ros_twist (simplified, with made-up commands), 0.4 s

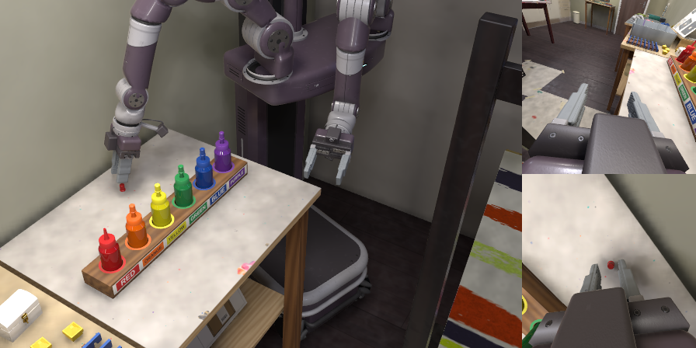R -17 -608 55, -5 -27 -96, -98 18 0, 31. L 346 -252 100, 51 -82 -26, -85 -53 0, 68. Base. Camera 1146 -1083 997, -61 49 -62, 63 78 0

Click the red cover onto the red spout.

right_twist: {linear: {x: -0.001, y: -0.001, z: -0.021}, angular: {x: 0.00, y: 0.01, z: 0.00}}
right_gripper: {position: 0.031}
left_twist: {linear: {x: 0.000, y: 0.000, z: 0.000}, angular: {x: 0.00, y: 0.00, z: 0.00}}
left_gripper: {position: 0.068}
cmd_vel: {linear: {x: 0.000, y: 0.000}, angular: {z: 0.000}}
